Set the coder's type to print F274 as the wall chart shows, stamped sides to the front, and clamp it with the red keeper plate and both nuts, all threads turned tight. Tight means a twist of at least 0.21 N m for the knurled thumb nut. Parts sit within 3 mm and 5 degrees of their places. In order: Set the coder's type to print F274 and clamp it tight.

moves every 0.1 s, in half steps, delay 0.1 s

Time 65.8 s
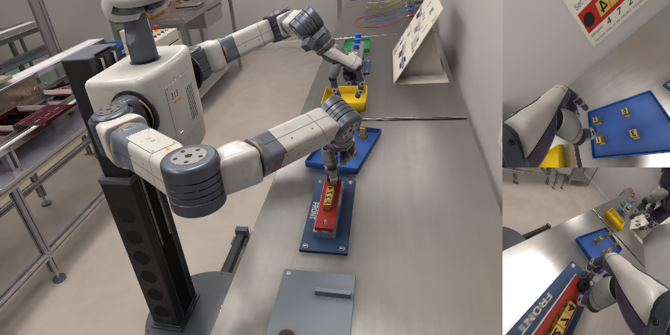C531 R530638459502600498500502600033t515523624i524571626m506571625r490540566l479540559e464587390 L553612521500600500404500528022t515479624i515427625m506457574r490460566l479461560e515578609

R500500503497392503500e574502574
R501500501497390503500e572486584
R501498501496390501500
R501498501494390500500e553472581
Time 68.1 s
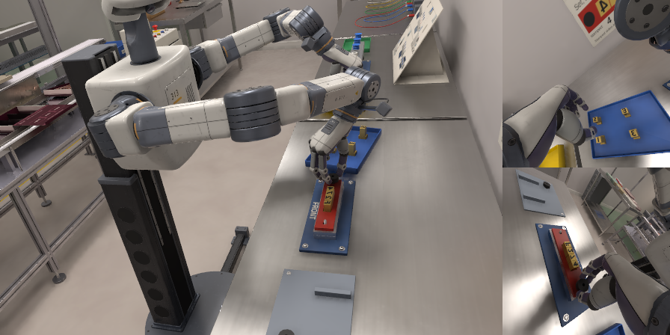C531 R530638460502600498410501456021t515528624i524563626m506564625r490540564l479540558e490576426 L553612521500600500404500528022t515479624i515427625m506457574r490460566l479461560e515578609

R501500501501540499500l501501498
R503502500501582499500r500500497l500500498e493512480
R501502499503604497500t501510497i498492497m500495498r500500497l500500498
R501500499503608497500t501511497l500500498e476510446
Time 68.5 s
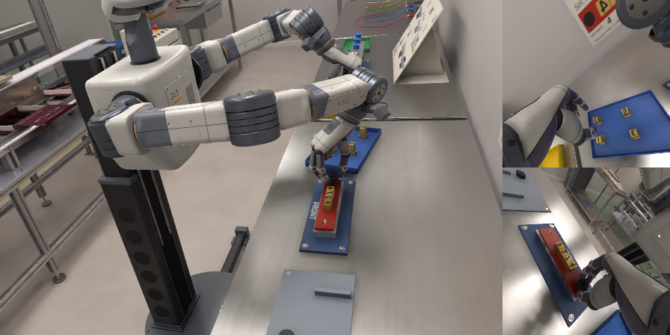C531 R530638460502600498401502485021t515528624i525564626m506564625r490540561l479540555e489578424 L553612521500600500404500528022t515479624i515427625m506457574r490460566l479461560e515578609

R501500499503610497500t502512497i498492498m500494498r500501497l500501498
R501500499503610497500t502513496i498492498l500501498e455500425
R501500499503610497500l500501498
R501500499503610497500r500501499e435492418
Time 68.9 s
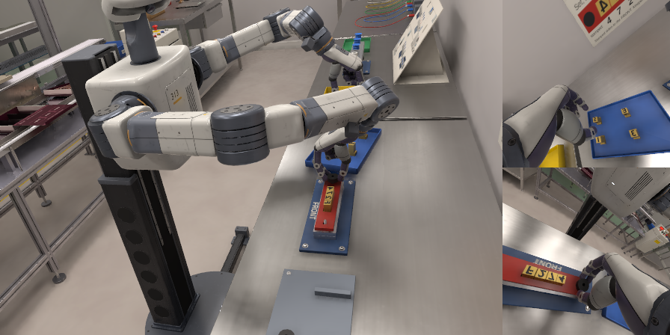C531 R530638460502600497421503561020t515528624i524563626m506563625r490540558l478541552e482579411 L553612521500600500404500528022t515479624i515427625m506457574r490460566l479461560e515579609

R501500499503608497500
R500500500503608497500e429476432
R499500499502606496500r500501499
R499500499502606496500e434446459
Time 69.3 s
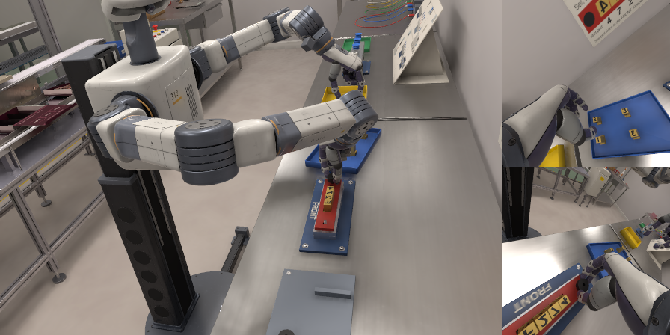C531 R531638460501600497489503599020t515528624i524563626m506563625r490541557l478541551e469576395 L553612521500600500404500528022t515479624i515427625m506457574r490460566l479461560e515578609

R500500500504592496500
R500500500503576497500
R500500500500568497500e485416522
R501500501500560497500e496396547
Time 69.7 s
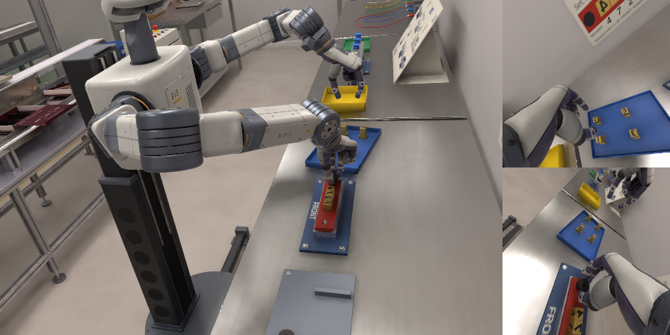C531 R530638460501600498555501584020t514528624i524563626m506563625r490542556l478541551e458565390 L553612521500600500404500528022t515479624i515427625m506457574r490460566l479461560e515578609

R500500500501550499500e502392565
R500500500501544499500t504514497r499501500e507406571
R500500500500540500500e507438556
R499500501500540500500e504478523
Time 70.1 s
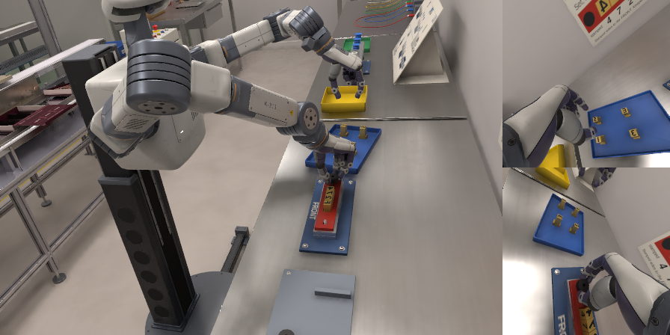C531 R530638460502600498582499557020t514528624i524562626m506563625r490542556l478541551e458544402 L553612521500600500404500528022t515479624i515427625m506457574r490460566l479461560e515578609

R499502501500544500500e504520486
R499502501501564499500e512558462
R500500500501586499500e527572470
R500500500503600497500
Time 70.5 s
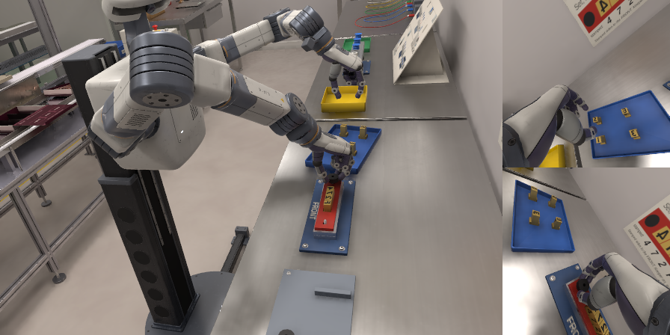C531 R530638460502600498599499517020t514529624i524563626m506564625r490543556l478541551e461550400 L553612521500600500404500528022t515479624i515427625m506457574r490460566l479461560e515578609

R500500500503606497500
R500500503500610497500e568494576
R500500503501612499500
R501500501501612499500e561502587
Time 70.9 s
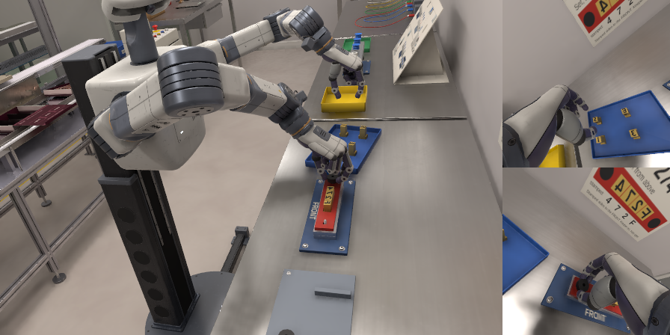C531 R530638460502600499588497452020t515529624i524563626m506564625r490543556l478541551e470551408 L553612521500600500404500528022t515479624i515427625m506457574r490460566l479461560e515578609

R501500501500610500500
R500500503500580500500e540528545
R500500503499536501500
R499500501500508503500
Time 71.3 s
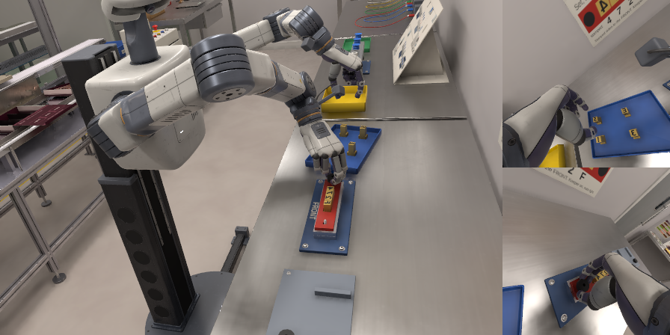C531 R530638460503600498533497406020t514529624i524563626m506564625r490543556l478541551e481553422 L553612521500600500404500528022t515479624i515427625m506457574r490460566l479461560e515578609

R499500501t505513496m499493497
hold
hold
Rt503508498i499494498m500496498
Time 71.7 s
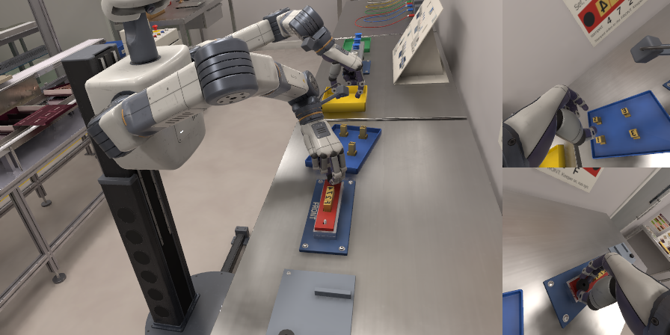C531 R530638460502600498530497405020t515529624i524563626m506564625r490543556l478541551e481554423 L553612521500600500404500528022t515479624i515427625m506457574r490460566l479461560e515578609

Rt500502500i500499500m500499500
Rt500498500i500501500m500502500
Rt500496500i500503500m500504500
Rt500495500i500507500m500506500r500500501l500500501
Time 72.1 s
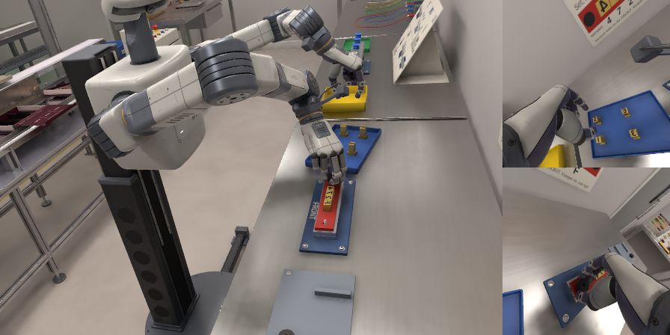C531 R530638460502600498530497405024t515527624i524565626m505566625r490543556l478541551e481554423 L553612521500600500404500528022t515479624i515427625m506457574r490460566l479461560e515578609

Ri499507499m501505500r500499502l500500503
Rt500498500i499504499m501503500r500498506l500499503
Rr500499504l501498505
Ri500499500l501499503
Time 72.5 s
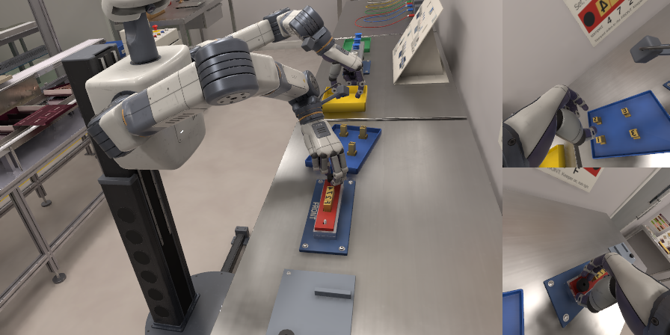C531 R530638460502600498530497405033t515523624i523571625m506571625r490541560l478541554e481555423 L553612521500600500404500528022t515479624i515427625m506457574r490460566l479461560e515578609

Rr500500502l500500503
R500500500500488500500l500500502
R501500499500448500500r500500502
R500500497499410501500r500500502l501500501e458486441
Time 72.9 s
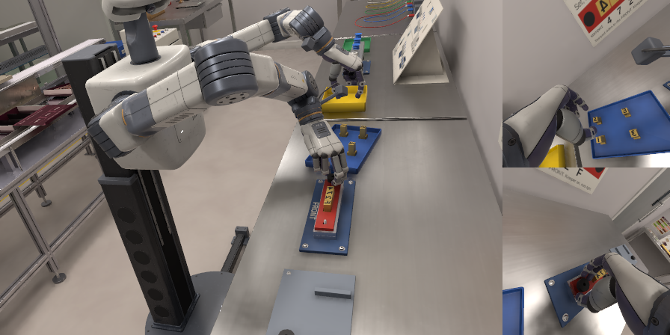C531 R530638460502600498538497407033t515523624i524570625m506571625r490541563l478540558e481554422 L553612521500600500404500528022t515479624i515427625m506457574r490460566l479461560e515578609

R499500499499394501500r500500502l501500501
R497500500499390501500r500500502e438498418
R499498499499390501500
R499500499499392501500r500499501l500499501e434510425
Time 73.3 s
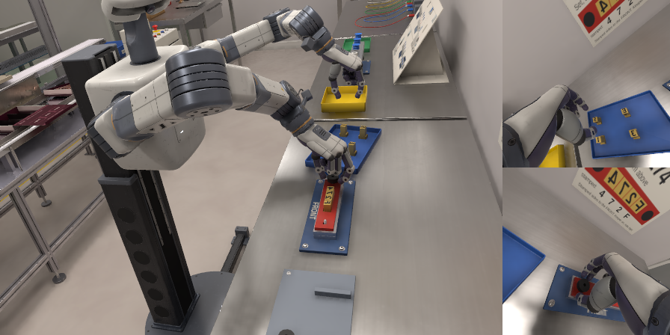C531 R530638460502600498591498459033t515523624i524570625m506571625r490541565l479540559e471553408 L553612521500600500404500528022t515479624i515427625m506457574r490460566l479461560e515578609

R499500499499400501500
R499500499500410503500e457494466
R500500500500422503500
R503498500500436500500
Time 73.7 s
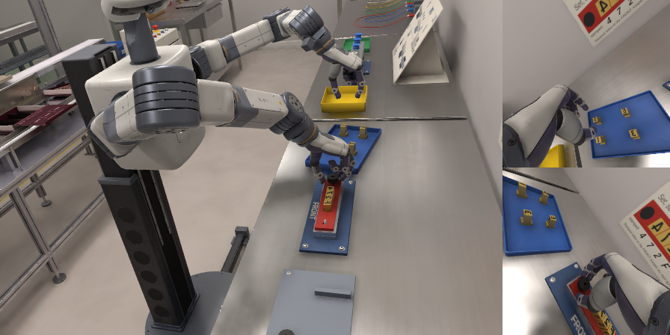C531 R530638460501600497596500529033t515523624i524570625m506571625r490540566l478539560e459554396 L553612521500600500404500528022t515479624i515427625m506457574r490460566l479461560e515578609

R503500500500444500500e488516484
R501498499500446500500e492550470
R501500499500442500500e494586457
R500500497500436500500e505608463
